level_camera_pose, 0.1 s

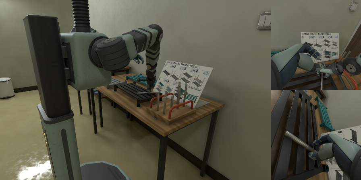R 108 387 1060, 3 100 0, 11 -1 99, 20, tips 12 22 105, 21 55 106, 5 56 105, -8 33 52. L 38 167 1103, 52 57 -64, -77 0 -64, 28, tips 13 -19 104, 20 -59 105, 5 -59 105, -8 -34 55. Base. Camera 1147, 0 33 94, 100 -1 0
R527597515503600500511499599020t500500500i500500500m500500500r500500500 L510542526552557436423500436028t500500500i500500500m500500500r500500500 B500500500

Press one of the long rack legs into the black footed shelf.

Ri499501500m500500501r500500503 Lt500501500
